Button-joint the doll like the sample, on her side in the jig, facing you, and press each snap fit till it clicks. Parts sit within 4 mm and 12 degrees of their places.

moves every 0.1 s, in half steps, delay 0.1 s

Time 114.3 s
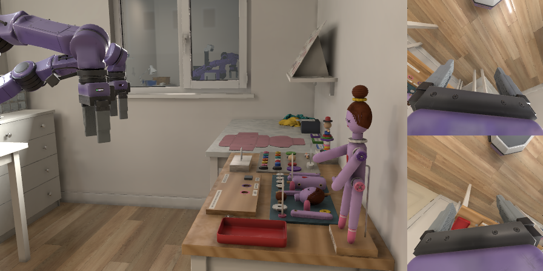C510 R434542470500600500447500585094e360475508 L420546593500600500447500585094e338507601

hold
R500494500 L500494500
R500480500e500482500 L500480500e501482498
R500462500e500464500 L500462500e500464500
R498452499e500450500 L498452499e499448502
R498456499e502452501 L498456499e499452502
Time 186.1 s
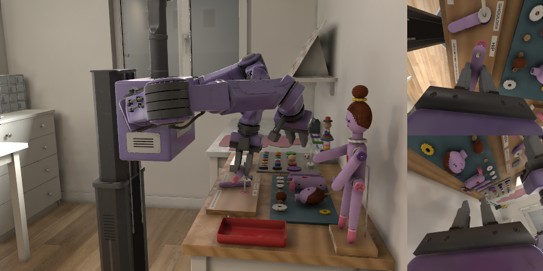C510 R568557521531571563417487554027e481517440 L527587538486599506594515468022e546504613

L500568500e508538486
L500562500e507534485
L500546500e505526489
L500530500
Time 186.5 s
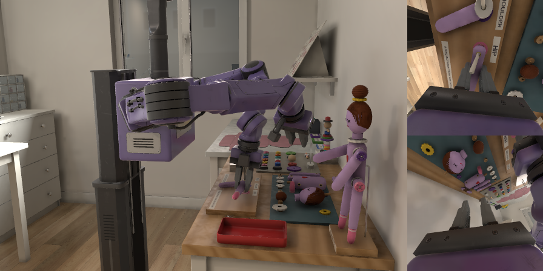C510 R568557521531571563417487554027e481517440 L527600538486599506594515468022e548511610

hold
hold
hold
R500500500500500500510 L502500501500500500510
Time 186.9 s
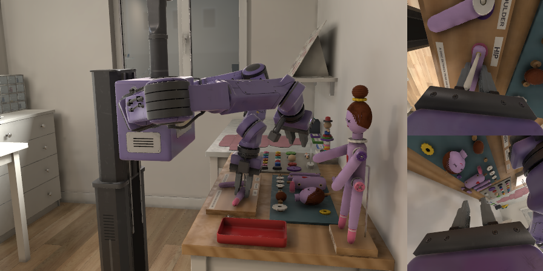C510 R568557521531571563417488554027e481517440 L527604538487599505594514468022e548513609

hold
L504502500
L500502500
L500496500
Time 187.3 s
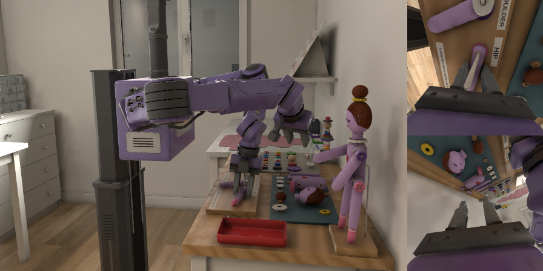C510 R568557521531571563417488554037e481517440 L528603538487599505594514468032e548513610

L500488500
L500464500
L500432500e492462514
L500398500e488448521
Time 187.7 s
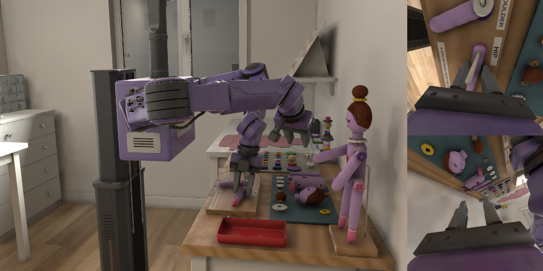C510 R568557521531571564417487554037e481517440 L528601538487599505594514468032e548511610

L500376500e482438525
L509376510501496498500e481436533
L523392528501488498500e481442546
R500504504499500502500 L547424552502476496500e486456566
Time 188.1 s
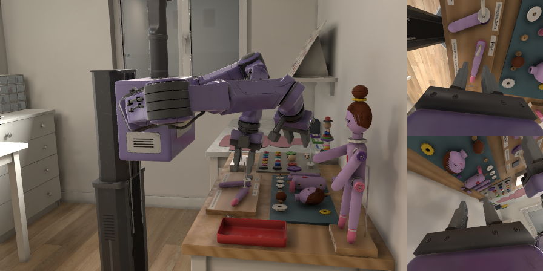C510 R568557521531571564417487554037e481517440 L528581538487599505594514469032e545501615

R501512513494502504500 L571458576502466495500e491470584
R499530532486504511500 L591484595503456493500e492484597
R495550555477508518500 L600496606503452493500e490492601
R492570573467512525500 L601500608504450491500e485496598
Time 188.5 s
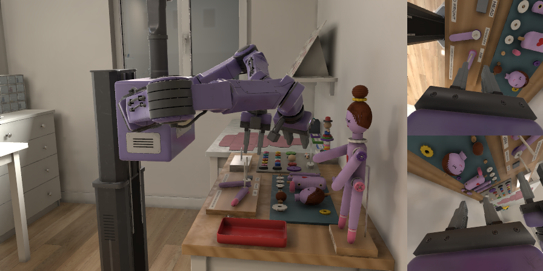C510 R568559523529574561418487555037e483516441 L539571550490599504599511487032e543495629

R488578585462514527500 L602500609502450490500e480500594
R489582589459514528500 L601502608501450492500e479504587
R489584589457516527500 L601506608501452492500e479510582
R487584588455516528500 L595520601501454492500e484518570
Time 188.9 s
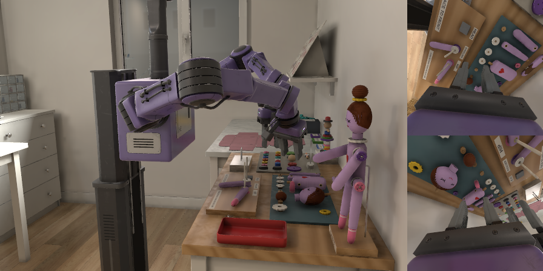C510 R566573537520589541424487564037e499507454 L557571569494600502598506518032e540495647

R487582588455516526500 L587542594501458492500
R487578584459516523500e579498656 L575564582501462494500
R488574576463514519500 L567582571498466495500
R490560557472510514500 L553578554500474496500
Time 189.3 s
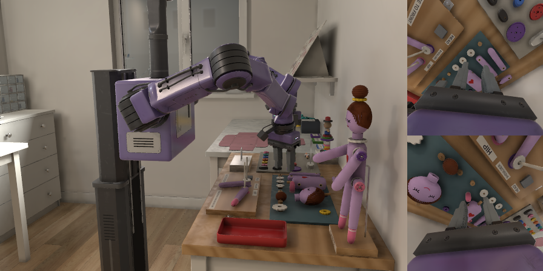C510 R564588553507599514433494574037e517502481 L573577586498600501590502544032e538499657

R495544535483506508500 L536560538500482496500
R497524516492504503500 L520536520
R498512504 L508516508501496498500
R497502501 L502504501
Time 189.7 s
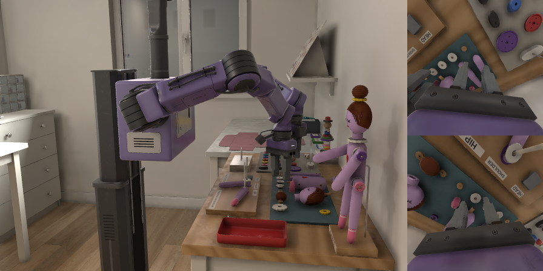C510 R563597561500600500437500578037e522505497 L581589594500600500584500555032e539504660

hold
hold
R500508500
R500516500
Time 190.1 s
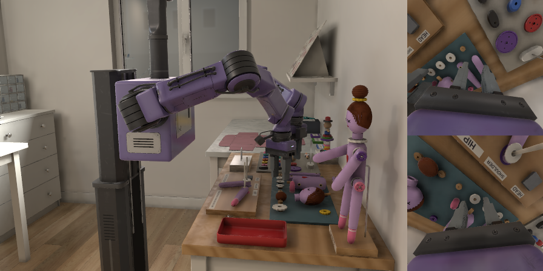C510 R563597561501600500437501578037e522505497 L581590595500600500583500555032e539504660

R499530497
R501534498
R500530500
R500520500
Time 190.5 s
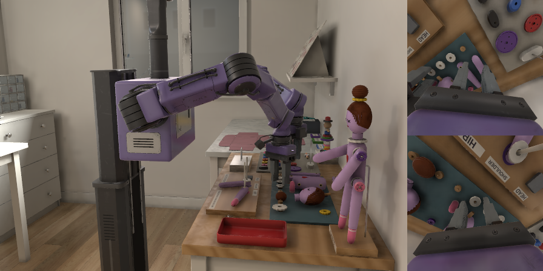C510 R563602561501600500437501578037e523507498 L581589594500600500583500555032e539504660

R500510500
hold
hold
hold
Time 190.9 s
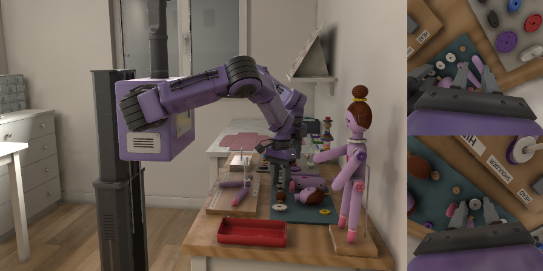C510 R563604561501600500437500578037e524508498 L581589594500600500583500555032e539504660

R498500499500500500463 L500500500500500500530
hold
hold
hold
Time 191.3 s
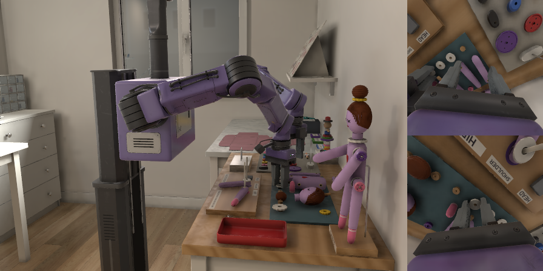C510 R563604561501600500437500578027e524508498 L581589594500600500583500555062e539504660

R500494500
R500486500
R490470498500496500500e494488484 L501500494500494500500
R474452490500490500500 L504500480501486503500
R451436482499480502500 L510500454501472507500e525498450
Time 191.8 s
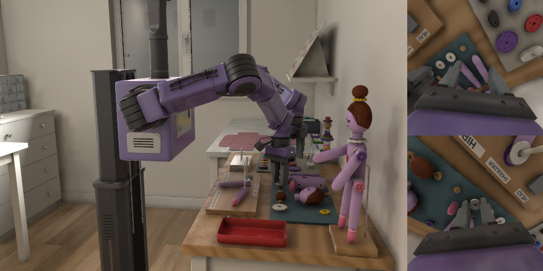C510 R562601561501600500436501577027e523507498 L581590594500600500582500557062e539504660

R429424473499470502500 L516500420503452512500e535496411
R412418467501462503500 L523500394508434517500e541500378
R403416463501460503500 L528502379512424518500e539508353
R404420464499460502500 L527502376512424516500e528518353
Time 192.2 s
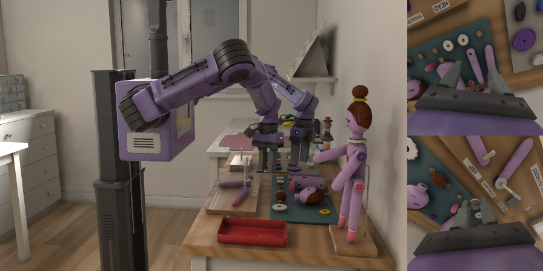C510 R549587556501600501423500564027e518498488 L585590580491600502561504579062e545504646

R414432468499464502500 L523506385513430515500e518530361
R430452475499470502500 L515510413510446511500
R455472484499482502500 L509514445506464507500
R477490492499490502500 L503514473
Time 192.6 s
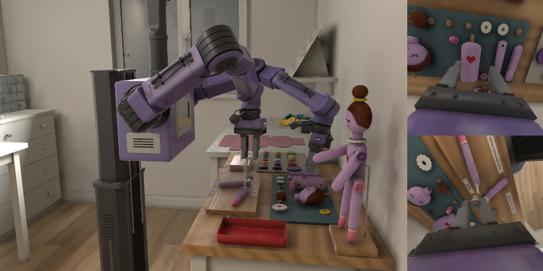C510 R535576550501600501412500547027e509491477 L588591561480598505525500597062e549508621

R492498499 L501508492500492500500
hold
hold
hold
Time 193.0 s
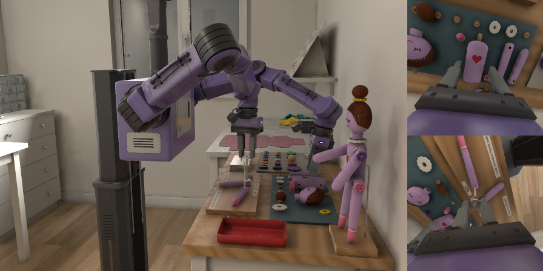C510 R533576550500600500410500544027e507490476 L588592559479598504519500598062e549510617

R494502493 L498510499
R490504489 L496526500
R489508486501500498500 L490548502
R490510487 L488558501
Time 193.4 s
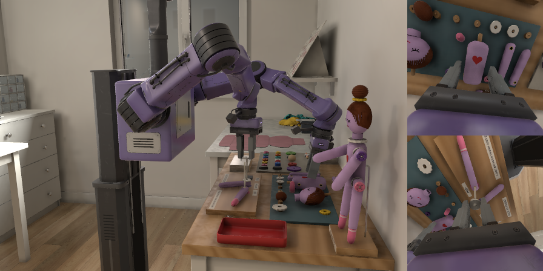C510 R532576549500600500410500544027e507490475 L588595559479598504519500598062e549511617

R492510492 L488554501
R497512497 L493538501
R498516499
R500522500 L497506501
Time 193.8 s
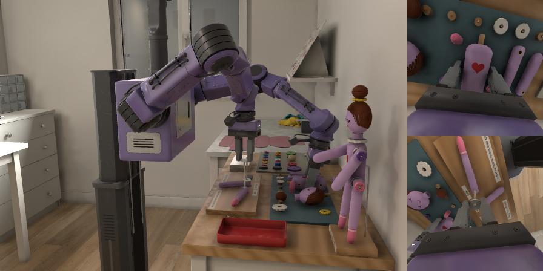C510 R531578547501600501410500544027e506490473 L586604559479598504519500598062e550514616

R501534498e514518502
R501546498e519524502
R501560498e524530506
R500566500e526530511
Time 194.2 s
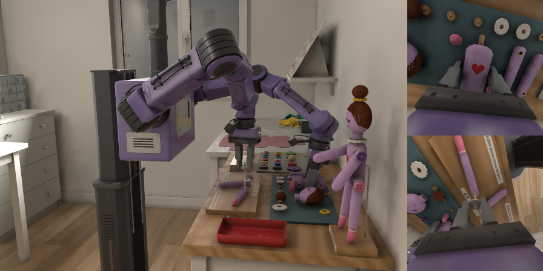C510 R531585547501600501410500544027e508493474 L586604559480598504519500598062e550515616

R500570500e526532511
R500564500e524532511
R500548500
R500530500 L500500500
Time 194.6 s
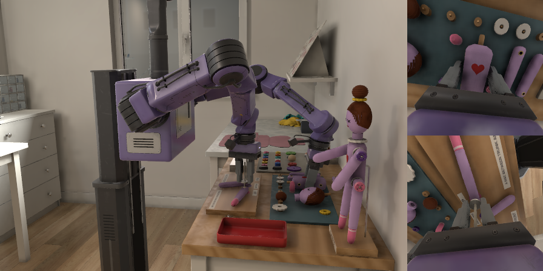C510 R531597547500600501410500544027e513499476 L586604559480598504519500598062e550515616

hold
R500504500
hold
hold
R500500500500500500524 L500500500500500500460
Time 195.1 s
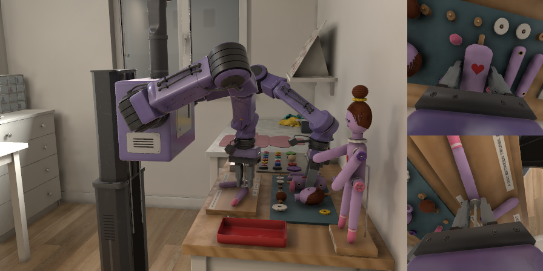C510 R531599547501600501410500544027e514501477 L586604559480598504519500598062e550515616

L500500500500500500460
L500500500500500500460
L500500500500500500490
R500496500 L500494500500500500490
R499490497 L500484500500500500490
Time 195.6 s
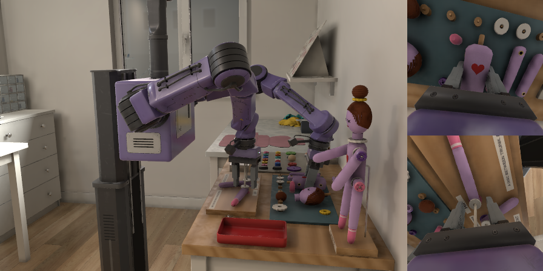C510 R531599547501600501410500544051e514501477 L586604559479598504519500598051e550515616

R501484483500502500500 L497468501500496500500
R505480459500504500500 L491452500497486501500e497472523
R512482429500506500500 L480438500493468506500
R517488398500510500500e443506416 L467434501489446510500
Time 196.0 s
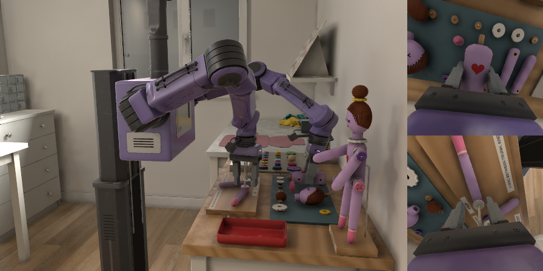C510 R532597543501600501411500545051e512499474 L585598559479598502514501599051e549512618

R524494382500512500500e433514409 L457434503486428518500
R529498375499516502500e430520412 L450434504485418524500
R542498385497518501500e441518432 L448432503485414528500
R558498403497520501500 L448432503485414533500
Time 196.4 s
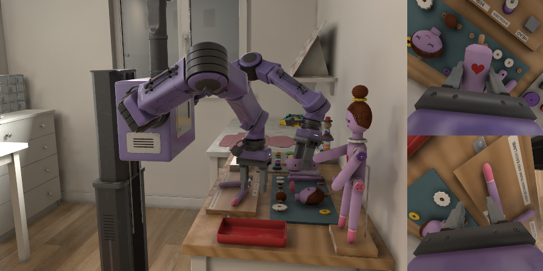C510 R536595522501600501415500552051e501501458 L578586560473595483470509595051e547503629

R570500431497522501500 L449434506487414540500
R577504460497522501500 L449432506487416544500
R564510485497518501500 L449432506489420550500e466476577
R542512499 L449430506490422552500e464482576
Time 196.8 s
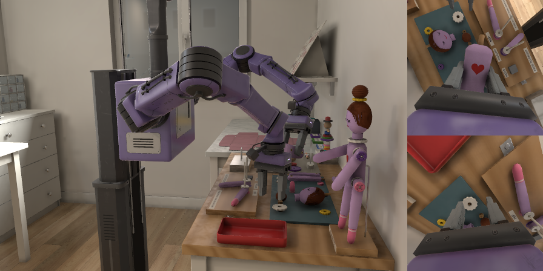C510 R548596510500600500422499563051e497503454 L568574560467585459425502566051e541495643

R521510503 L452432505491428555500e464488571
R508506501501502498500 L453434503492434558500e462490566
L462446503493446550500e467496553
L472462503494464537500
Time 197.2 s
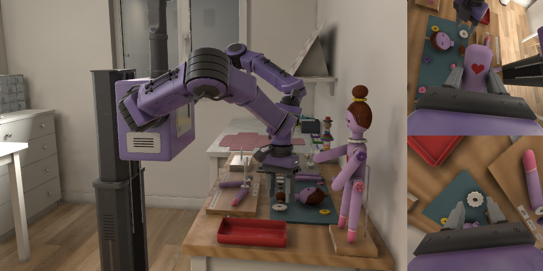C510 R552597511500600500425500566051e501504456 L560562561463570439407476528051e535492656

L486478502497480521500
L493490501
hold
hold
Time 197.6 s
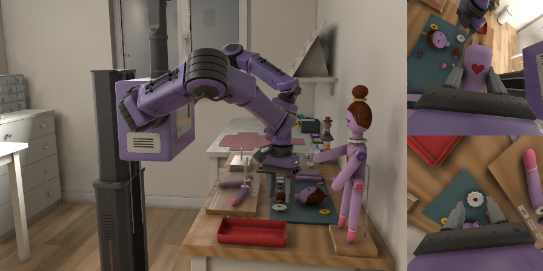C510 R553598511500600500425500566051e501504456 L557558562463564433408464517051e531492661

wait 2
R500506500
R499516502
R499528502e510516502
R499536502e514520504
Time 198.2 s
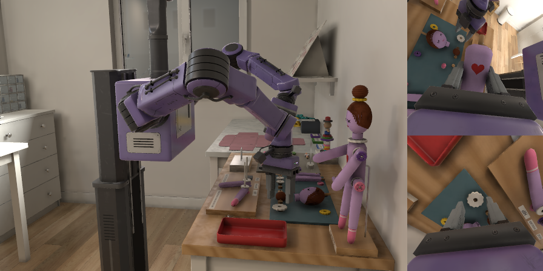C510 R553599511500600500425500566051e501505456 L557558562463564433408464517051e531492661

R500530500e509518500
R500520500
R501510498
R498504499
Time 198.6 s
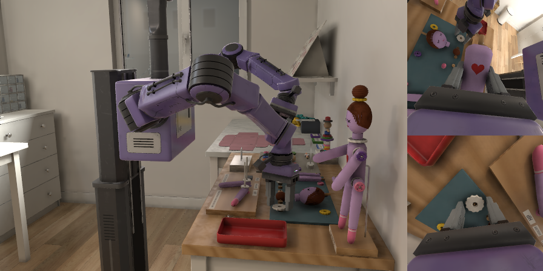C510 R553604511500600500425500566051e503508457 L557558561463564433408464517051e531492661

hold
hold
hold
R500500500500500500460
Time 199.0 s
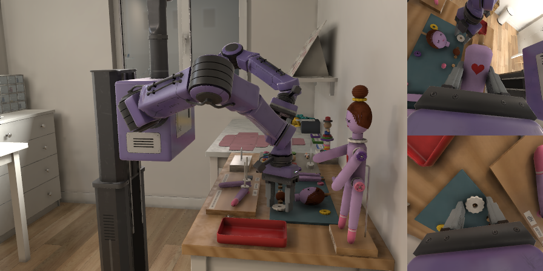C510 R552604511500600500425500566051e503508457 L557558561463564433408464517051e531492661

R500500500500500500460
R500500500500500500460
hold
R500498500
R500488500
R502474505504502502500
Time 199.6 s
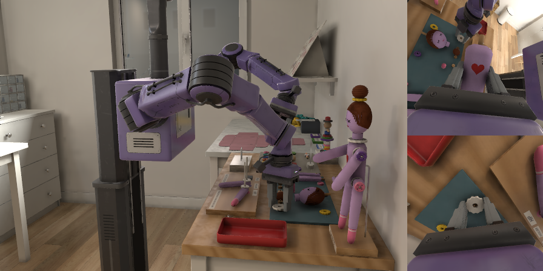C510 R552604511500600500425500566039e503508457 L557558561463564433408464517051e531492661

R507444518514510502500
R512416536529520504500e470490478
R519390555547530508500
R524376570562538512500
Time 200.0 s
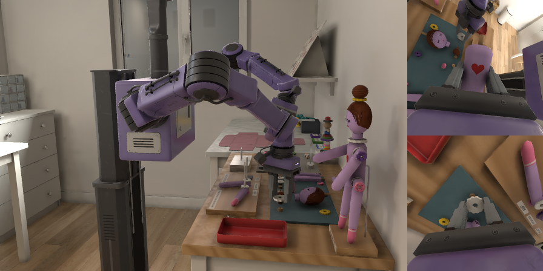C510 R553596514499600508428494570039e500505455 L557558562463564433408464517051e531492661

R529366578571540518500
R530362581571540523500e484514482
R530358579571538527500e496518489
R529360578571536532500e501522492
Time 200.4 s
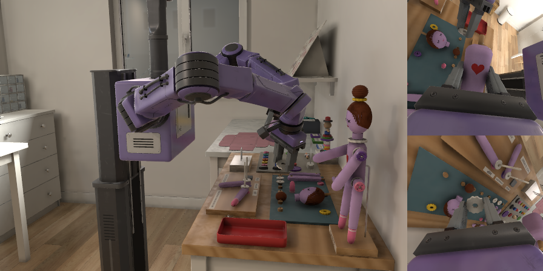C510 R558573527496589546448459575039e495506451 L557558561463564433408464517051e531492661

R527370576567532532500e509518500
R524388570559526531500e515518505
R517424556540516522500e516514507
R511460540525510513500
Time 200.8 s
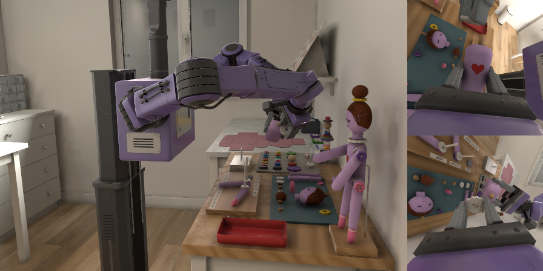C510 R563550540495563578474424559039e496509451 L557558561463564433408464517051e531492661

R504486521513504506500 L500500500
R500496509505502502500
R499500502
hold
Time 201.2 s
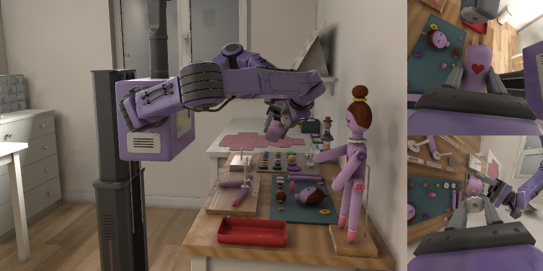C510 R564544545494553585481416551039e498510451 L557558562463564433408464517051e531492661

hold
R492504503
R485506504
R475510506501502498500
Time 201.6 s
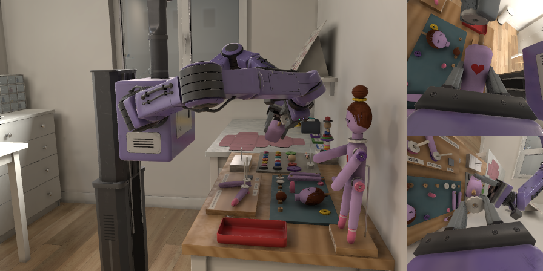C510 R563545546494553585481416551039e498510451 L557558561463564433408464517051e531492661

R472510509
R476510509
R487506510
R495506511
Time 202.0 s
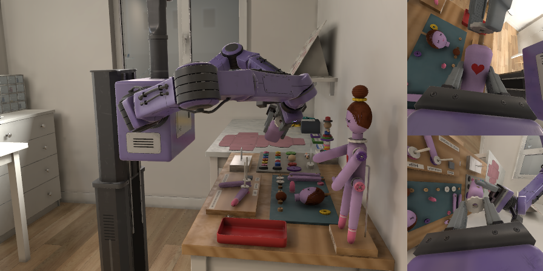C510 R559547547496553585481416551039e495511449 L557558561463564433408464517051e531492661

R499508513
R497510516
R498512519
R499510517
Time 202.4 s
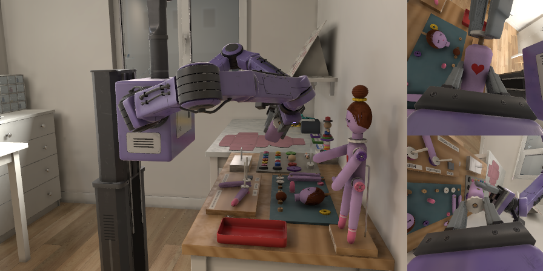C510 R559548550495553585481416551039e496511450 L557558561463564433408464517051e531492661

R499510513
R499506508
hold
hold
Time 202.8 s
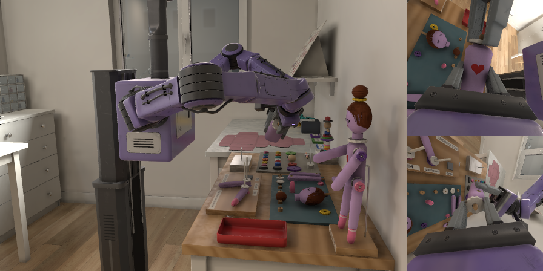C510 R559550552495553585481416551039e498511451 L557558561463564433408464517051e531492661

hold
R500500500500500500540
R500500500500500500540
R500500500500500500539
hold
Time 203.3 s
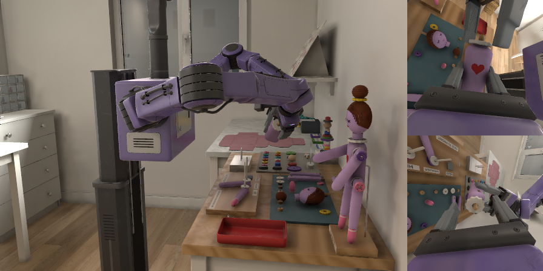C510 R559550552495553585481416551080e498511451 L557558561463564433408464517051e531492661

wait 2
R500496496
R501492487498500499500
R503494473495494491500 L499498497
R505500459491486481500
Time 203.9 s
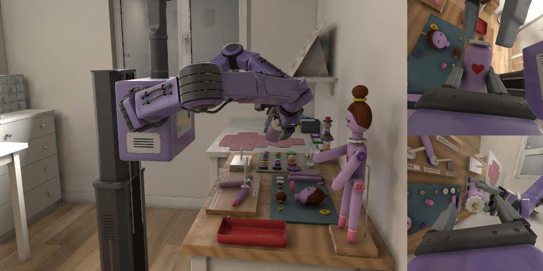C510 R559549551495553585481416551087e497511451 L557558561463564433408464517051e531492661

R507512444484474467500
R509526436477460453500
R512538433472450444500e498512495
R513546436470444440500
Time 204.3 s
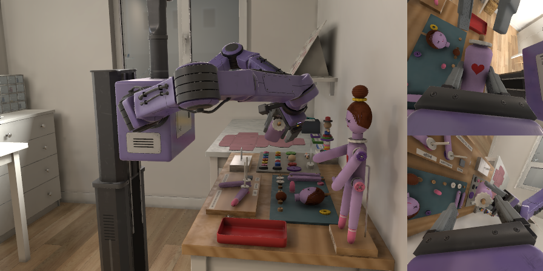C510 R560551542494561579459426554087e495511449 L557558561463564433408464517051e531492661

R516546439469440442500
R515546441470436445500
R517544446470432449500
R517544453471430452500
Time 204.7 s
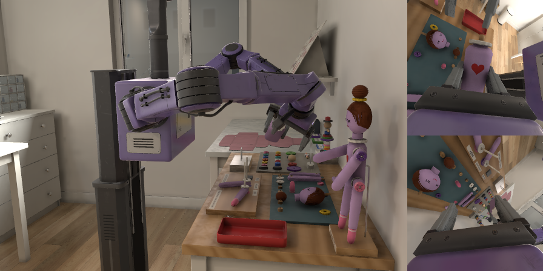C510 R562559531493577564419458541087e496513449 L557558561463564433408464517051e531492661

R518544460471428456500
R520544465471426461500e527512519
R523542473472424465500e531516523
R524542480471424467500
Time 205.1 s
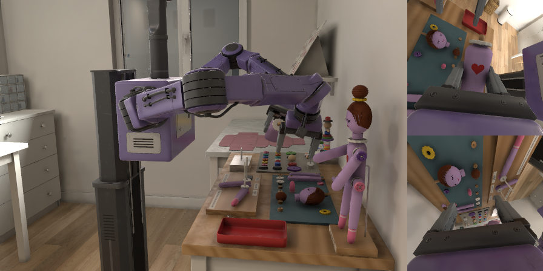C510 R566567523491589546401488504087e500514452 L557558561463564433408464517051e531492661

R525540489471422472500
R526536496471420476500
R527534503473418481500
R529536509473416486500e548514554
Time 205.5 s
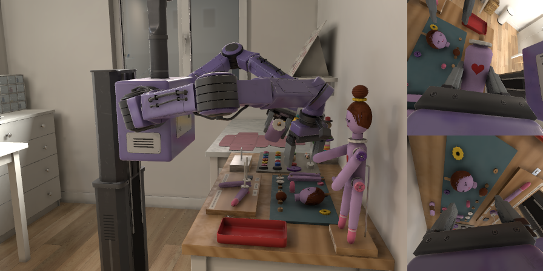C510 R570574520491597524410502457087e507516458 L557558561463564433408464517051e531492661

R530540511472416490500e548522559
R530542516472416494500e548522565
R529544518474422499500e541524564
R527544519477428503500e536526562
